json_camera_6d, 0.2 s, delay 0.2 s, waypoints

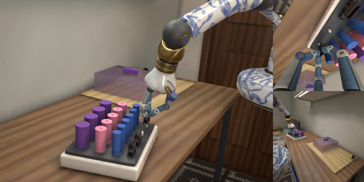R 42 63 923, -25 84 49, -94 -33 10, 12, tips 0 -4 145, 18 9 146, -15 8 146. Base. Camera 445, 6 -95 -31
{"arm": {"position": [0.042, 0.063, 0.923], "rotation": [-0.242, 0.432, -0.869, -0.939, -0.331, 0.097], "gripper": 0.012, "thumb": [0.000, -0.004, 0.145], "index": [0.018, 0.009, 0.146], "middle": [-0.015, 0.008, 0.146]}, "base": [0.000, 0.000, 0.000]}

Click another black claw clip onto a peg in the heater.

{"arm": {"position": [0.042, 0.070, 0.925], "rotation": [-0.243, 0.429, -0.870, -0.941, -0.323, 0.104], "gripper": 0.000, "thumb": [0.000, 0.000, 0.142], "index": [0.006, 0.004, 0.141], "middle": [-0.005, 0.006, 0.141]}, "base": [0.000, 0.000, 0.000]}
